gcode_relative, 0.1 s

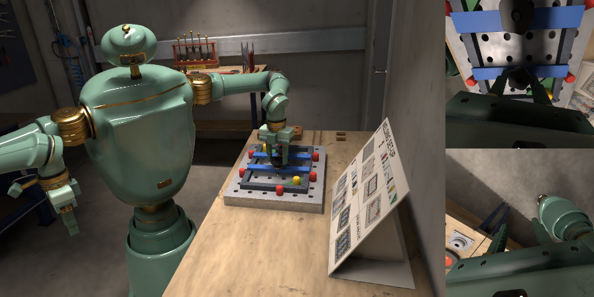R 365 -359 172, 1 0 -100, -100 1 -1, 50. L 405 333 104, 0 0 -100, 94 35 0, 46. Base. Camera 1194 -438 674, -75 51 -42, 60 79 -10

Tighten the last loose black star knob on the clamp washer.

T2 G91 G1 X0.0 Y0.0 Z0.0 A0.0 B0.0 C0.0 S37.5
